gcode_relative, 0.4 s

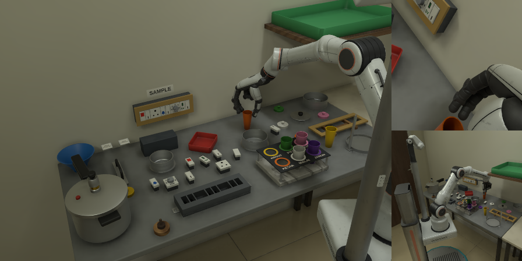R 703 371 91, -2 1 -100, 61 79 -1, 53, tips 21 29 176, 34 104 177, 9 103 178, -14 57 94, -31 55 85. Base. Camera -692 509 842, 85 6 -52, 4 -100 -6

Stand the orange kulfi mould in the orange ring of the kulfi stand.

G91 G1 X-0.2 Y-0.5 Z-7.7 A-0.1 B-0.5 C0.0 S32.5
M100 (thumb) 0.1 4.3 0.2
M100 (index) 0.4 -8.0 0.6
M100 (middle) 0.0 -6.9 0.3
